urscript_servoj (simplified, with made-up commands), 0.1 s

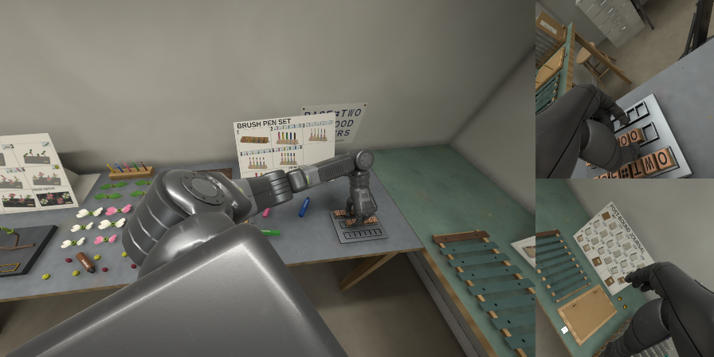R joints -7 119 22 99 109 -63 21, 445 -413 479, 0 0 -100, 100 0 0, 96, tips 15 -12 123, 21 106 124, 4 106 125, -13 107 122, -28 104 102. L joints 43 22 -29 61 73 -98 -96, 478 187 57, 1 -2 -100, 38 92 -2, 15, tips 15 -25 124, 15 -69 126, 7 -43 68, -10 -41 62, -22 -40 55. Torso joints 380. Base. Head 57 48. Camera 36 64 670, 36 55 -75, 83 -55 0
right: servoj([-0.1240, 2.0827, 0.3859, 1.7239, 1.8956, -1.0919, 0.3648])
right: rq_move(0)
right: set_thumb([0.015, -0.012, 0.123])
right: set_index([0.021, 0.106, 0.124])
right: set_middle([0.004, 0.106, 0.125])
right: set_ring([-0.013, 0.107, 0.122])
right: set_little([-0.028, 0.104, 0.102])
left: servoj([0.7433, 0.3860, -0.5103, 1.0668, 1.2758, -1.7182, -1.6746])
left: rq_move(214)
left: set_thumb([0.015, -0.025, 0.124])
left: set_index([0.015, -0.069, 0.126])
left: set_middle([0.007, -0.043, 0.068])
left: set_ring([-0.010, -0.041, 0.062])
left: set_little([-0.022, -0.040, 0.055])
set_torso([0.380])
set_base([0.000, 0.000, 0.0000])
set_head([0.9872, 0.8451])

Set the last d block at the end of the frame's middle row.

right: servoj([-0.1209, 2.0826, 0.3853, 1.7271, 1.8945, -1.0929, 0.3674])
left: servoj([0.5863, 0.5155, -0.3711, 1.3958, 1.3048, -1.6697, -1.3384])
left: rq_move(215)
left: set_index([0.015, -0.068, 0.126])
left: set_middle([0.007, -0.042, 0.071])
left: set_ring([-0.010, -0.041, 0.064])
left: set_little([-0.022, -0.040, 0.057])
set_base([0.000, 0.000, -0.0001])
